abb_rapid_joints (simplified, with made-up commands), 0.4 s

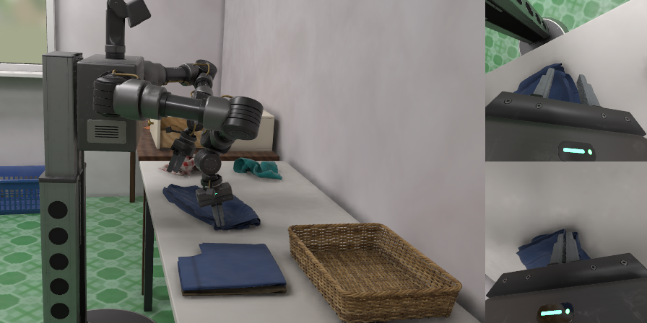R joints 88 20 -121 128 -67 -34 98, 404 -167 29, 24 2 -97, -97 -10 -24, 3. L joints 93 44 -121 140 -65 3 151, 249 271 84, -39 -6 -92, 45 86 -25, 45. Torso joints 712. Base. Camera 246 -1867 666, 12 96 -24, 99 -11 6
T_ROB_R: MoveAbsJ [87.8,20.3,-121.2,127.5,-67.1,-34.3,98.1], v10, fine, tool0;
T_ROB_R: g_MoveTo 3.3;
T_ROB_L: MoveAbsJ [93.4,44.2,-121.1,139.9,-64.5,2.9,150.9], v10, fine, tool0;
T_ROB_L: g_MoveTo 45.3;
Set_torso [711.6];
Set_base [0.0,0.0,0.0];

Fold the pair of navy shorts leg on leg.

T_ROB_R: MoveAbsJ [87.7,20.3,-121.2,127.4,-67.0,-34.3,97.9], v10, fine, tool0;
T_ROB_R: g_MoveTo 3.6;
T_ROB_L: MoveAbsJ [94.3,45.2,-120.2,139.9,-64.6,4.6,138.8], v30, fine, tool0;
Set_torso [712.6];
